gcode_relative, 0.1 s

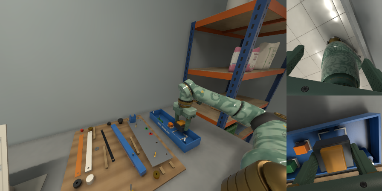R 380 -535 83, 0 0 -100, -94 34 -1, 60. L 330 349 63, -7 -1 -100, 49 -87 -3, 110. Base. Head -46 20. Camera 223 -67 422, 65 -67 -35, -72 -70 0

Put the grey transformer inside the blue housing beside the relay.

T1 G91 G1 X0.0 Y0.0 Z0.0 A0.0 B0.0 C0.0 S49.5
